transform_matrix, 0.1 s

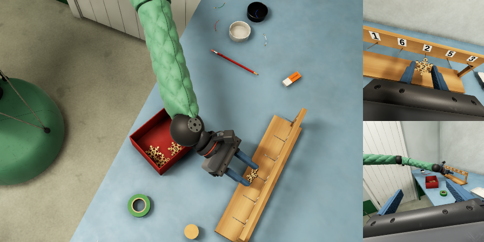R 720 -242 279, 17 98 -7, 98 -16 11, 110. L 1117 259 89, 90 8 -43, 9 -100 0, 41. Camera 1109 -34 1042, -22 31 -93, 82 57 0
right matrix: -0.094 0.981 0.169 0.720 0.088 -0.161 0.983 -0.242 0.992 0.107 -0.072 0.279; gripper: 0.110
left matrix: 0.424 0.089 0.901 1.117 0.041 -0.996 0.079 0.259 0.905 0.003 -0.426 0.089; gripper: 0.041

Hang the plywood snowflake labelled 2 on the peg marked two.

right matrix: -0.094 0.981 0.169 0.720 0.089 -0.161 0.983 -0.242 0.992 0.107 -0.072 0.279
left matrix: 0.424 0.089 0.901 1.125 0.041 -0.996 0.080 0.259 0.905 0.003 -0.426 0.088; gripper: 0.037
